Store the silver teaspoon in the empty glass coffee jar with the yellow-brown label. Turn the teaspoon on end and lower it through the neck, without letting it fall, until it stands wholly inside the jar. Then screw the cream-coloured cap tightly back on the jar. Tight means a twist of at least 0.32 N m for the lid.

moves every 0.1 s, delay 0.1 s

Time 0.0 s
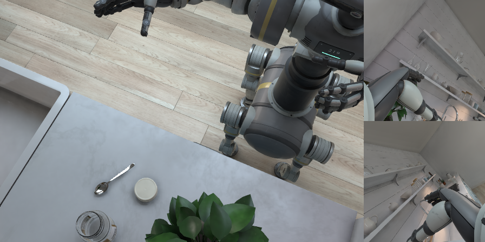C568 R470639357453501412413487547080t513490603i518589604m503590605r489590602l476588586e479687441 L559640326401503516516536592080t513510603i518411604m503410605r489410602l476412586e658675289

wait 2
Ri501500500r500491501l500498501
Rm501500500r500464495l502480506
Ri502500500m502500500r502447472l505455497
Rr502458456l506449473
Rr502482464l503470461
Rl501491470
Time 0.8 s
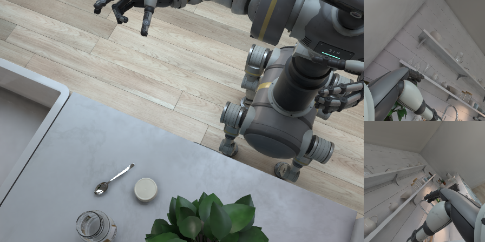C568 R470639357453501412413487547080t513490603i520589604m505590605r491536575l481541581e479687441 L559640326401503516516536592080t513510603i518411604m503410605r489410602l476412586e658675289

Rl500500489
Rr500501496l501500496
Lm500501500
Rr500500498 Li498500500m500516499r500509501l500502501
Li497500500m500537488r500536496l502520506
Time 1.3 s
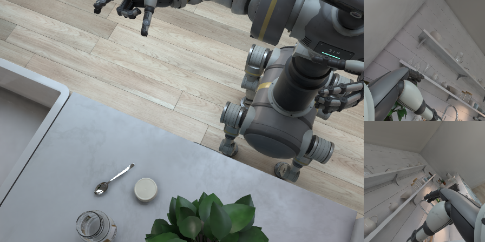C568 R470639357453501412413487547080t513489603i520589604m505590605r491534556l482532551e479687441 L559640326401503516516536592080t513510603i518411604m503411605r489410602l476412586e658675289

Li496500500m501546468r502553473l505545497
Lm502534464r502542457l506551473
Li498500500m501514475r502518463l503530461
Ll501509472
Lm500501495l501500489
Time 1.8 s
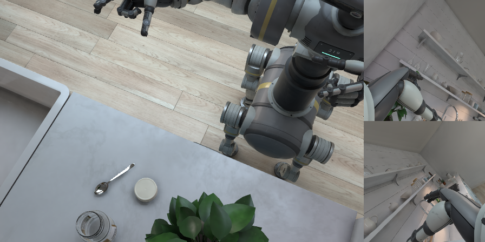C568 R470639357453501412413487547080t513489603i520589604m505590605r492533556l482532551e479687441 L559640326401503516516536592061t513510603i513411604m505463569r491467563l482468564e658675289

Ri500499501 Lm500500496r500500496l501500495
R496515494504496501500t500502501i500498501m500499500 L503507493498503500500t500497501i500504501
R490537485511489503500t500507502i500495502m500497501r500501499l500501499 L507517483496507499500t500493501i500507501
R486552476516485505500t500501500i501500500m500498500e502587476 L507526476494509498500t500490501i500509501
R485555474517484507500i500501500e514575488 L504529477493509499500t500489500i500509500
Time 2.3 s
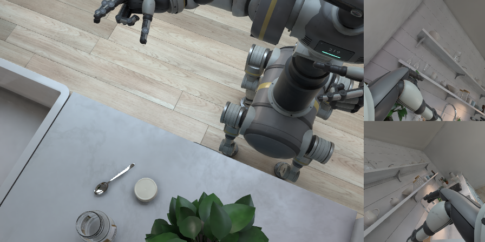C568 R469647354459507409410482539080t513492604i520586605m505588606r492534556l482533550e478701436 L560643323402504520520539590055t513507604i513416605m505463563r492467556l482468550e664681289

R486553475517484507500e518556500 L501531484494508499500t500490500i500510500
R486552474517484508500t500499500r500500501e518539507 L496532489494506500500t500490500i500510500e510537504
R484552469518483509500e513521511 L489534491495505500500t500489500i500511500e494545500
R483550464519483510500e505503512 L483534494496503500500t500489500i500511500e483548500
R485544461520484512500e494480509 L481532499496502500500t500490500i500505500e474554503
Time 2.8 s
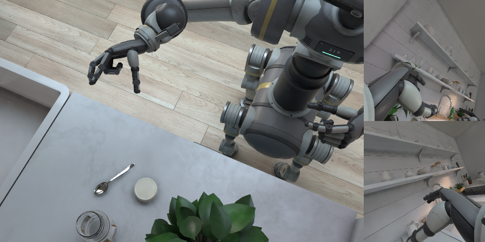C568 R461677339485534407408462501080t513491604i520586605m505587605r492534556l482533550e486728435 L559661315406508533532548581030t513491605i513432605m505463563r492467555l482468550e673702292

R487539457522484514500 L481530503496501501500t500493500i500505500e466563509
R488530460520487512500 L483525502497500501500t500498500i500504500e468557513
R491517470514492509500e485452494 L488517500i500501500e477540512
R493507480510495507500e490470489 L492511502499499500500t501491498i501509498m500500498r500499499l500500499e484527510
R494505483509496506500e493491482 L493510503499499500500t500499500i500501500m501500500r500499500l500499500e486523510
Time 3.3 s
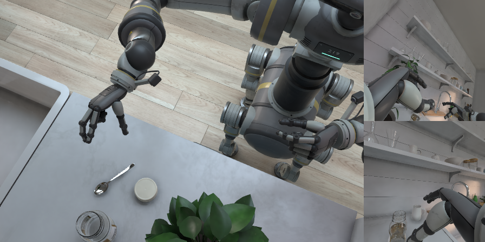C568 R454696319496563422421450463080t513491604i520586605m505587605r492534556l482533550e479708436 L550675315406510534533553578017t513482605i513440605m505463563r492467555l482468550e659729296

R493506482509497506500e495509475 L492510501t500495499i500505499m501500500e486522511
R494507479509496506500e497520468 L492511501499500500500t499503501i499498501m500500501r500500501e486523512
R493504471513495508500e499527450 L489514503498500501500e481529518
R492502460518494511500e502526429 L485518504498499501500l500501500e475536527
R492502450522493513500e505510420 L483521504498499500500e474537532
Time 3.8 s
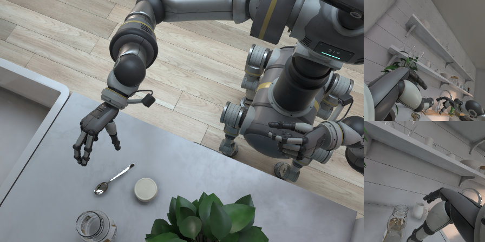C568 R451700308494576435431450448080t513491604i520586605m505587605r492534556l482533550e477713420 L545681317406510532532556577013t513479605i513442605m505463562r492466556l482467550e651743303

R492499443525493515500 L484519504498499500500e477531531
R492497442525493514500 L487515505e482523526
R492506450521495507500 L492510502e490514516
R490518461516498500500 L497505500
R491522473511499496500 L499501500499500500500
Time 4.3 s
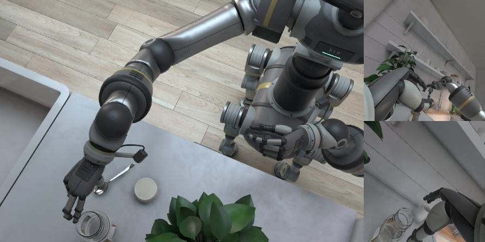C568 R446701280482594471449466421080t513491604i520586605m505587605r492534556l482533550e482708378 L538690319405510531531557576014t513480605i513442605m505463562r492466556l482468550e640757318

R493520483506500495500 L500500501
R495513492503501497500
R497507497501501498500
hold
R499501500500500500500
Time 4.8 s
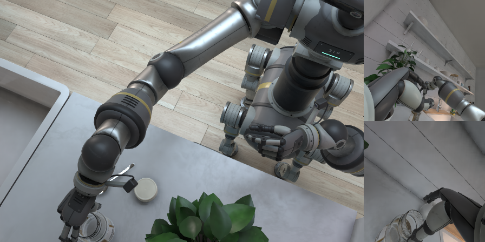C568 R444710271489598483448479417080t513491604i520586605m505587605r492534556l482533550e488703365 L538690319405511531531558575014t513480605i513442605m505463562r492466556l482468550e640757318

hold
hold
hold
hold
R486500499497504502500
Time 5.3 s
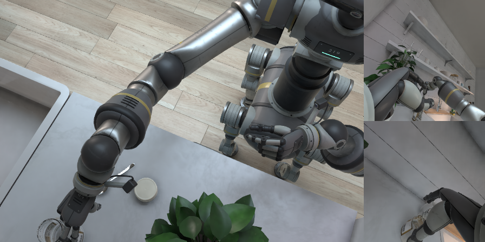C568 R443710271489598483448479417080t513491604i520586605m505587605r492534556l482533550e488703365 L538690319405511531531558575014t513480605i513442605m505463562r492466556l482468550e640757318

R471501497495507504500
R465502496494508504500
R467502496494508504500
R472501496495507504500
R478501497497505503500
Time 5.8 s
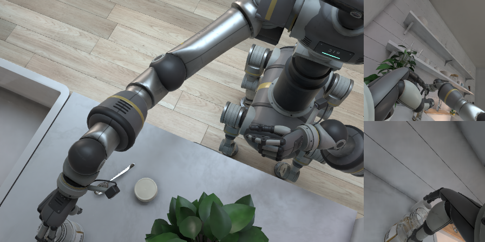C568 R430711270481595477441470425080t513491604i520586605m505587605r492534556l482533550e489700362 L538690319405511531531558575014t513480605i513442605m505463562r492466556l482468550e640757318

R486501498498503502500
R493500499
hold
R500500500
hold
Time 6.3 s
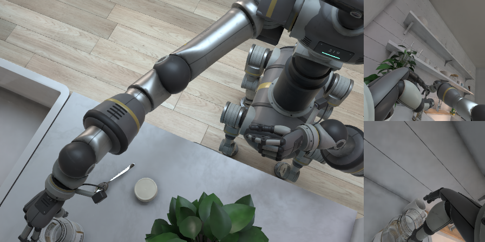C568 R423711269477594474438466430080t513491604i520586605m505587605r492534556l482533550e492695359 L538690319405511531531558575014t513480605i513442605m505463562r492466556l482468550e640757318

hold
R496508497
R493517495t500501500m500499500
R495521495
R498519498
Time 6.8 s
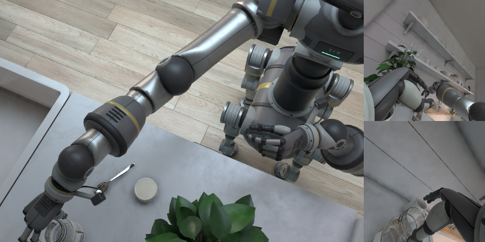C568 R421714268477594475438466429080t513492604i520586605m505587605r492534556l482533550e494693356 L538690319405511531531558575014t513480605i513442605m505463562r492466556l482468550e640757318

R499516500
R499513500
R501507499
R501504500
hold
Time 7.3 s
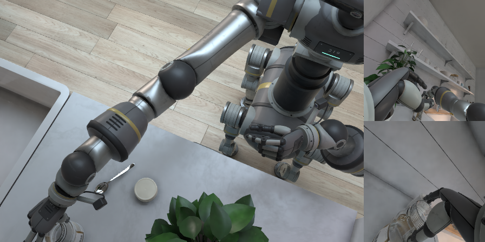C568 R421722267477594474438466429080t513492604i520586605m505587605r492534556l482533550e495696355 L538690319405511531531558575014t513480605i513442605m505463562r492466556l482468550e640757318

hold
hold
Rt500506501i500498500m500497500
Rt500508501i500496500m500495500
Rt500502501i500498500m500495500
Ri500504499m500495500
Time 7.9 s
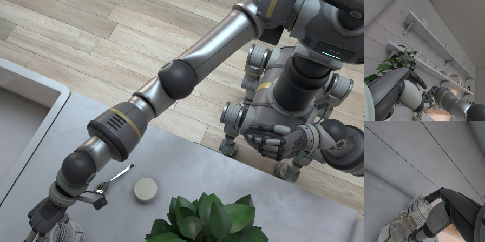C568 R421722267477594475438466429074t513495604i520581607m505583605r492534556l482533550e495696355 L538690319405511531531558575014t513480605i513442605m505463562r492466556l482468550e640757318

Ri500506498m500495500
Rt500501500m500495500
Rm500495500
Rm500495500
Rm500495500
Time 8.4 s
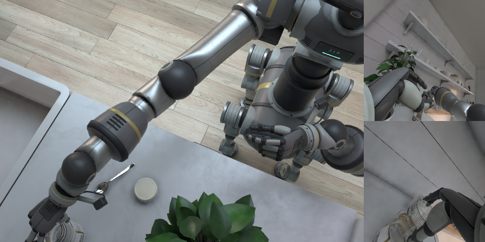C568 R421722267477594475438466429073t512493604i519583606m505575605r492534556l482533550e495696355 L538690319405511531531558575014t513480605i513442605m505463562r492466556l482468550e640757318

Rt500501500m500495500
Rm500495500
Rm500495500
Rm500495500
Rt500511502i501500500m500497499r500500499
Rt501521502i500496501m500493498r500500497l500500498
Rt501528502i500492502m500490498
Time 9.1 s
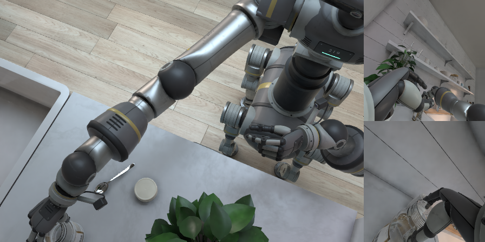C568 R421722267477594474438466430069t512493604i519583606m505568605r492534556l482533550e495696355 L538690319405511531531558575014t513480605i513442605m505463562r492466556l482468550e640757318

Rt501525501m500488497
Ri500495501m500486497r500500498l501500498
Rr500500498
Rr500500498l501500498
Rr500500498l500500498
hold
Rr500500498l500500498
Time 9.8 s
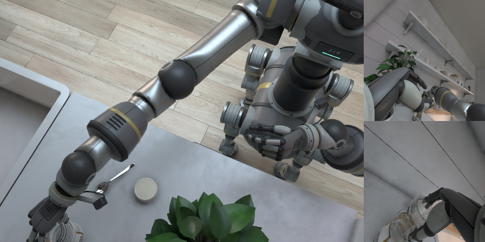C568 R421722268478594475438466429063t512498605i520578607m505569606r492534550l482534545e495696355 L538690319405511531531558575014t513480605i513442605m505463562r492466556l482468550e640757318

R499501499
hold
Rr500501499l500501499
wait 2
R499497499
R500493500499501500500r499501499l500501500
R501491500
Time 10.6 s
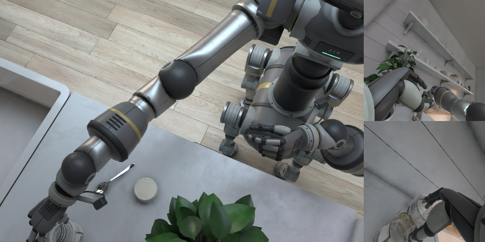C568 R421722268478594475438467429063t512498605i520578607m505569606r492535548l482534543e495695354 L538690319405511531531558575014t513480605i513442605m505463562r492466556l482468550e640757318

R500493501
R500495500i499497500m500486496r500501499
hold
hold
Rt499518499
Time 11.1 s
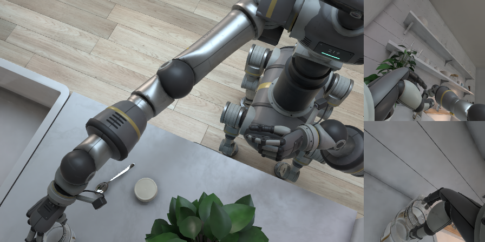C568 R421719268478594475437466430055t513503606i519574608m505567605r491536547l482535543e494696356 L538690319405511531531558575014t513480605i513442605m505463562r492466556l482468550e640757318

hold
hold
R507489505501500499500
R513479509503500498500
R517476513504500497500
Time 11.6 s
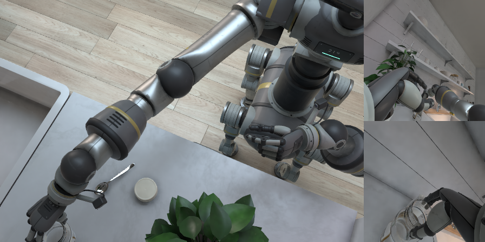C568 R422718268478594475437467430054t513503605i519574608m505567605r491536547l482535543e493697358 L538690318405511531531558575014t513480605i513442605m505463562r492466556l482468550e640757318

R520479514504500496500
R526487518
R532494523502500498500t498518499i501499500m500485496e482522533
R536499527502500498500e483520534
R538498527502500498500
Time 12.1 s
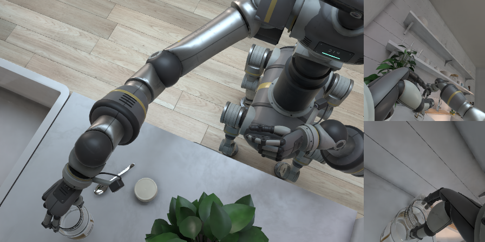C568 R435710277482596480435474428054t513503605i519573608m505567606r491536547l482535543e485705370 L538690319406511531531558575014t513480605i513442605m505463562r492466556l482468550e640757318

R539499527
R538499528501500498500
R538500528502500498500
R538499527502500498500
R538499527502500498500
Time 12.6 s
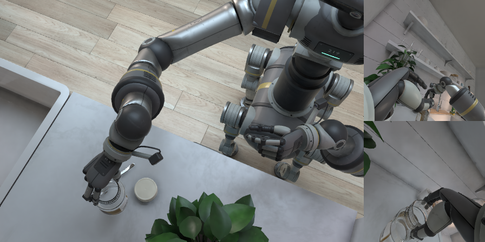C568 R456710292485597483435477428054t512503605i520573608m505567606r491536547l482535543e480713385 L538690319406511531531558575014t513480605i513442605m505463562r492466556l482468550e640757318

R538499527e496501518
R538499527502500498500e496500516
R538498527e497500513
R537499527502501498500
R537499526502501498500
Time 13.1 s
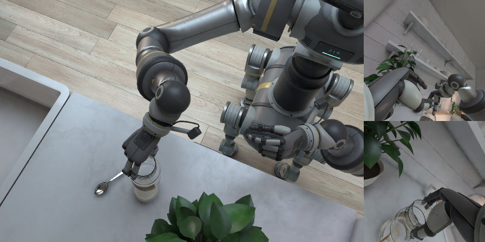C568 R477710307487598485434480428054t512503605i520573608m505567606r491536547l482535543e478714395 L538690319405511531531558575014t513480605i513442605m505463562r492466556l482468550e640757318

R534501525502500498500
R529503521t501519499e498497508
R519510513501500499500e496494511
R509515506e497497511
R503516501
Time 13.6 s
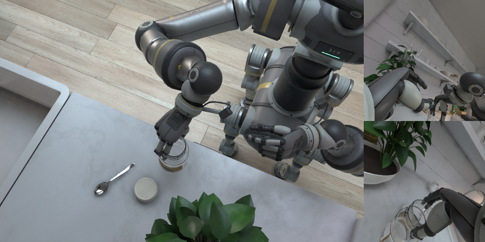C568 R493712318489599488433483428054t513503605i520573608m505567606r491536547l482535543e477714400 L538690319405511531531558575014t513480605i513442605m505463562r492466556l482468550e640757318

R500513500
R500507500
R500503500
R500500500
hold
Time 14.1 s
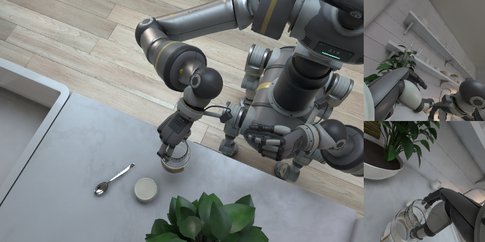C568 R493719318489599488433484428054t513504605i520573608m505567606r491536547l482535543e477715403 L538690319405511531531558575014t513480605i513442605m505463562r492466556l482468550e640757318

hold
hold
hold
R501498501
hold
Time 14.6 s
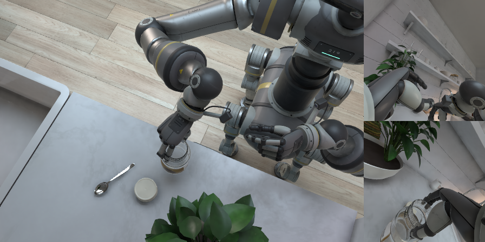C568 R493719319489599488433484428054t513504605i520573608m505567606r491536547l482535543e477715403 L538690319405511531531558575014t513480605i513442605m505463562r492466556l482468550e640757318

hold
hold
R500501502497500499500
R500504503495500498500
R500505503495500499500
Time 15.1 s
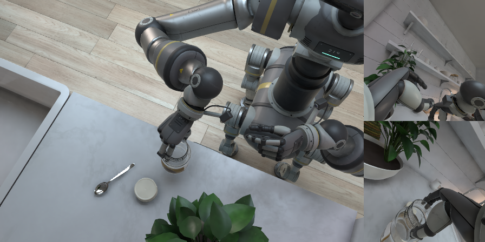C568 R494719319490599486433483428054t513504605i520573608m505567606r491536547l482535543e477715404 L538690318405511531531558575014t513480605i513442605m505463562r492466556l482468550e640757318

R500504501496500499500
R500502501
R500502501
hold
R500502499
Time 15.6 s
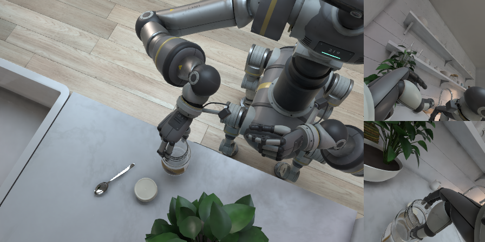C568 R494721320491598481433480429054t513504605i520573608m505567605r491536547l482535543e477715409 L538690319405511531531558575014t513480605i513442605m505463562r492466556l482468550e640757318

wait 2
R501503500t500514500m499488498
Rt500505500m500496500
Rt500499500i500501500m501500500
Rm501500500
Rt500499500i500501500m500500499
